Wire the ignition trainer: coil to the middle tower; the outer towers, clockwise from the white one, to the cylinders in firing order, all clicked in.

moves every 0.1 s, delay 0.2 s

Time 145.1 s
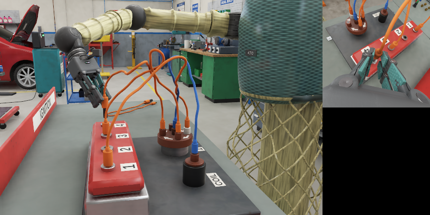C514 R451548470550577459437500423019e469482601

R500509500499501499500
R499507500e499510500
R500505500e499508499
R501505500
R501506500
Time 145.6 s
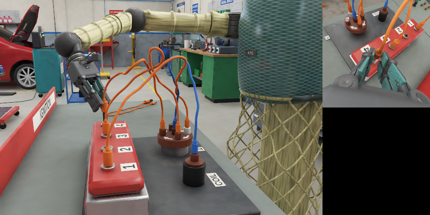C514 R450552470550576458436500423019e468486601

R501508500
hold
hold
hold
R500504500
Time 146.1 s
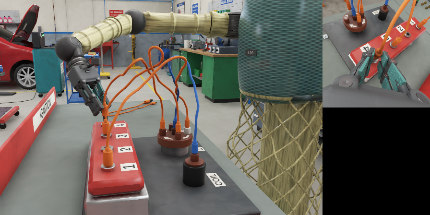C514 R450555470550575458436500423019e468487601

R500509500
R500512500
R500513500501500501500
R501515499502500502500
R501517499
